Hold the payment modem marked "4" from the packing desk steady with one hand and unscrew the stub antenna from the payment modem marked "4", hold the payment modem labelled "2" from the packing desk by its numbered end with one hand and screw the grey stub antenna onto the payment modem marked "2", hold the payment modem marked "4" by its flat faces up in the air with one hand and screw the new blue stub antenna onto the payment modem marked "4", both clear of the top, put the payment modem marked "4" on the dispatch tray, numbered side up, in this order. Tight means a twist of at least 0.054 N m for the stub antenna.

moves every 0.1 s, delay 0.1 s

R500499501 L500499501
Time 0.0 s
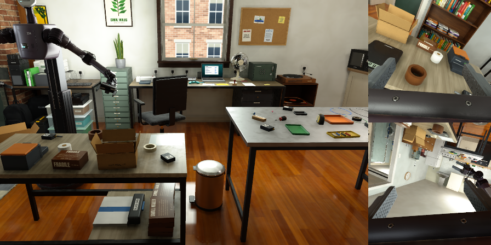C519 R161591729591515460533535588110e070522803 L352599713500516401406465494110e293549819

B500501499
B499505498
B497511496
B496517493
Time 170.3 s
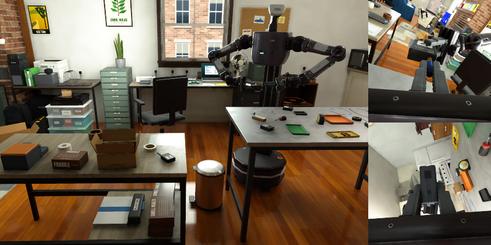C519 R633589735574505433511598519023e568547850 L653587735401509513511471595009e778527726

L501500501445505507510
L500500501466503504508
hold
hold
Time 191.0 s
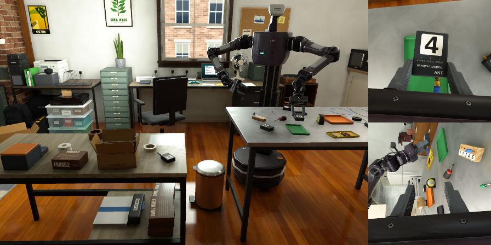C519 R621602743563523426471596505047e566540858 L688624651490582444402500517054e759528713

L500507501
hold
hold
hold
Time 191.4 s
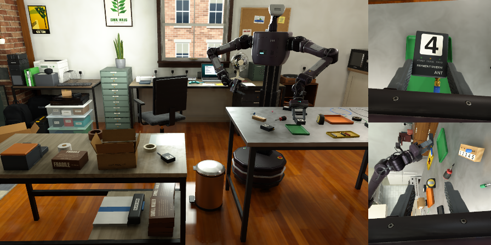C519 R621602743563523426471595505047e566540858 L689628650492582443401500515054e757530713

hold
hold
L500498501
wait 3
L500505500500498500500
L500513499500496500500
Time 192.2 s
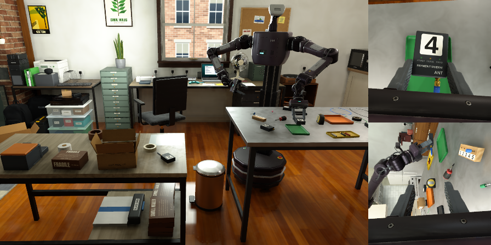C519 R621602743563523426471596505047e566540858 L689628650491582443401500516054e757530713

L500523498500495500500
L500528498500495501500
L500525499499496501500
L501518500499498500500
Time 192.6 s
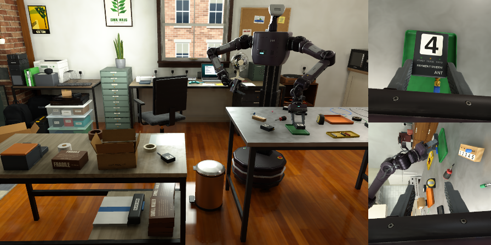C519 R621602743563523426471596505047e566540858 L689637648495582443400500509054e752535712

L501510501
L500505502
hold
hold
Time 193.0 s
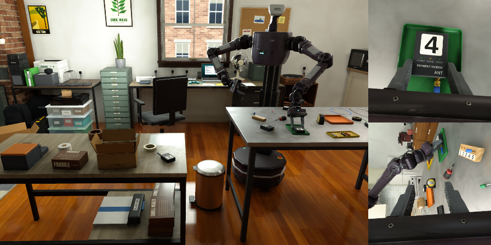C519 R621602743563523426471595505047e566540858 L689643648496582443400500507054e749538712

hold
L501501502501500500518
hold
hold
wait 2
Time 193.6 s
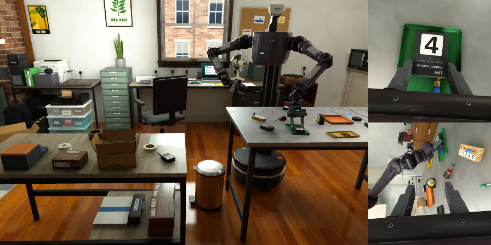C519 R621602743563523426471596505047e566540857 L689643648496582442400500507059e749539712

hold
L500498501
hold
hold
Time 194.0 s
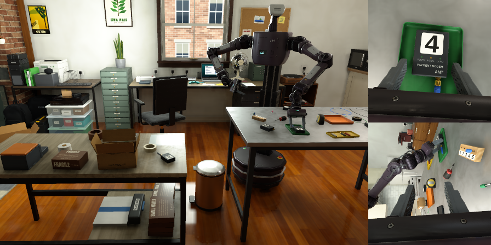C519 R621602743563523426471596505047e566540858 L689644648496582443400500507072e749539712

hold
hold
hold
L501499501
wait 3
L501494504
L501488508
L501478514
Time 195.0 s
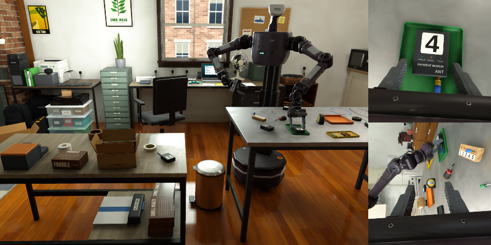C519 R621602743563523426471596505047e566540858 L689643649496582443400500507072e750538712

L502470520
L502461523
L502456523500500500508
L502452521e516481503
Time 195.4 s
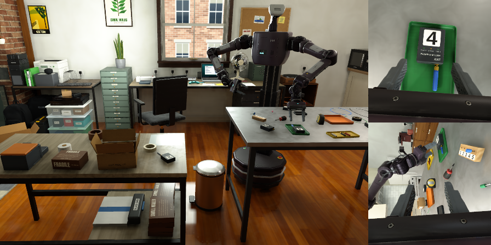C519 R621602743563523426471596505047e566540858 L690633655496582443400500507072e758532714

L502453520
L501464514
L501477509
L501489505
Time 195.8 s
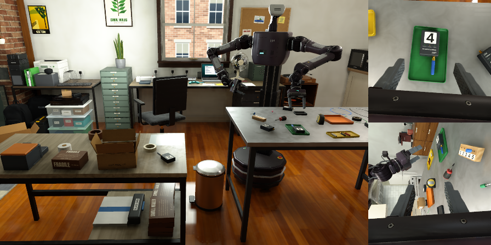C519 R621601743563523426471596505047e566540857 L690612664495582443400499507080e764525715

L500496502
hold
hold
hold
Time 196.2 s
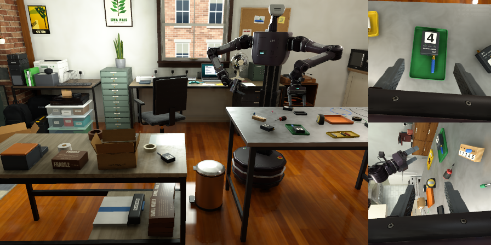C519 R621602743563523426471596505047e566540857 L690609665496582443400500507080e765525716

hold
hold
hold
hold
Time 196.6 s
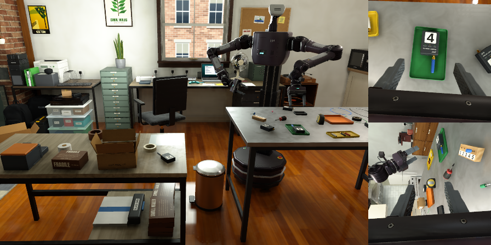C519 R621602743563523426471596505047e566540857 L690609665496582443400500507080e765525716

hold
hold
hold
hold
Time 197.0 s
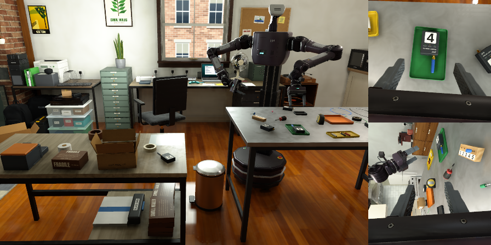C519 R621602743563523426471596505047e566540857 L690609665496582443400500507080e765525716

done
